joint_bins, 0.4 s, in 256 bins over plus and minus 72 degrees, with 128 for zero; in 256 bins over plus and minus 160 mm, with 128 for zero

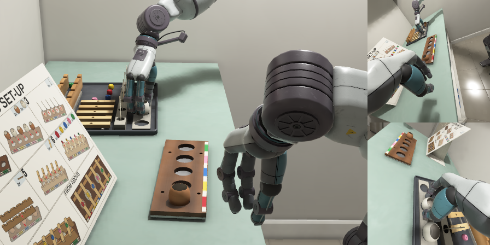R joints 88 66 -105 89 115 -33 -48, 665 -397 38, 0 0 -100, 62 79 0, 37, tips 21 28 153, 34 86 155, 9 86 154. L joints 48 54 -32 92 94 -82 -60, 638 349 141, 0 0 -100, -15 99 0, 20, tips 21 -38 153, 30 -78 155, 6 -78 154. Torso joints 554. Base. Camera 923 974 559, -25 -89 -38, -96 26 2

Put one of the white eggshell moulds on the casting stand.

133 130 127 134 120 127 140 49 128 128 128 128 128 128 128 128 128 128 128 128 128 128 128 128 43 128 128 128 128 128 128 128 128 128 128 128 128 128
